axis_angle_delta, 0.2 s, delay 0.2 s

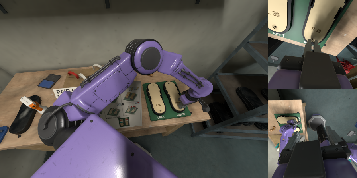R 420 -260 449, 0 0 -100, -62 -78 0, 94. L 502 -63 73, 0 0 -100, 79 -62 0, 12. Base. Head 34 55. Camera 109 40 650, 47 32 -82, 56 -83 0

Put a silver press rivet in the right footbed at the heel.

right position: 0.0 0.0 0.0
left position: 0.0 0.0 -2.0; rotation: -0.79 -0.08 0.61 0.1; gripper: 0.8
base: 0.0 0.0 0.0
head: -0.1 -0.1
